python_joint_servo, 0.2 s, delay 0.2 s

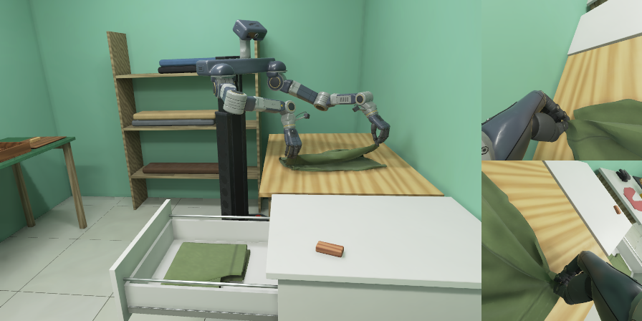R joints 27 82 -104 101 59 -83 106, 443 -82 275, -26 13 -96, 85 -43 -29, 0, tips 16 37 125, 22 50 126, 4 51 126, -12 47 122, -28 49 110. L joints 28 69 -58 47 51 -61 3, 710 252 318, -4 0 -100, -99 14 4, 0, tips 15 -44 123, 23 -53 127, 5 -44 122, -13 -47 122, -27 -49 110. Torso joints 586. Base. Camera 1399 -1310 747, -70 64 -30, 68 73 -4
right.servo_j([0.477, 1.425, -1.818, 1.757, 1.031, -1.441, 1.845])
right.gripper.move(0.000)
right.move_thumb(0.016, 0.037, 0.125)
right.move_index(0.022, 0.050, 0.126)
right.move_middle(0.004, 0.051, 0.126)
right.move_ring(-0.012, 0.047, 0.122)
right.move_little(-0.028, 0.049, 0.110)
left.servo_j([0.485, 1.197, -1.018, 0.819, 0.889, -1.072, 0.059])
left.gripper.move(0.000)
left.move_thumb(0.015, -0.044, 0.123)
left.move_index(0.023, -0.053, 0.127)
left.move_middle(0.005, -0.044, 0.122)
left.move_ring(-0.013, -0.047, 0.122)
left.move_little(-0.027, -0.049, 0.110)
torso.move(0.586)
base.move(0.000, 0.000, 0.000)

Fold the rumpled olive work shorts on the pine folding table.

right.servo_j([0.506, 1.379, -1.814, 1.688, 1.065, -1.397, 1.776])
right.move_thumb(0.019, 0.071, 0.108)
right.move_index(0.018, 0.030, 0.116)
right.move_middle(0.005, 0.041, 0.120)
left.servo_j([0.391, 1.192, -1.016, 0.668, 0.858, -0.980, 0.085])
left.move_thumb(0.019, -0.071, 0.109)
left.move_index(0.019, -0.031, 0.116)
left.move_middle(0.005, -0.040, 0.120)
torso.move(0.587)
